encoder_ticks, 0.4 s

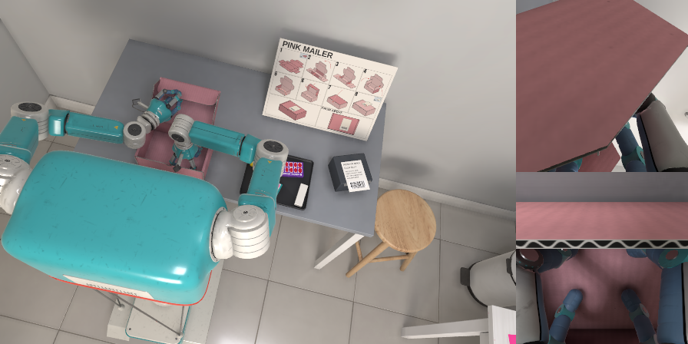R joints 60 19 -75 92 61 -86 40, 373 -24 15, 0 0 -100, 72 69 0, 60, tips 0 -37 123, 37 0 123, 0 37 123, -37 0 123. L joints 51 34 -79 105 -36 -60 -32, 539 44 160, 92 -37 -9, 33 67 66, 1, tips 0 7 122, 8 0 122, 0 -8 123, -7 0 122. Torso joints 440. Base. Camera -205 -261 1256, 43 -2 -90, 18 -98 10
2735,2265,1192,3100,2739,1073,2499,60,0,-37,123,37,0,123,0,37,123,-37,0,123,2631,2438,1145,3239,1643,1369,1682,1,0,7,122,8,0,122,0,-8,123,-7,0,122,440,0,0,2048

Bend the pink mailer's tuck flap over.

2729,2260,1180,3087,2729,1079,2498,60,0,-36,123,48,0,125,0,37,124,-42,0,124,2702,2497,1195,3435,1954,1254,1559,0,0,-12,108,-19,0,101,0,20,100,21,0,100,440,0,0,2048
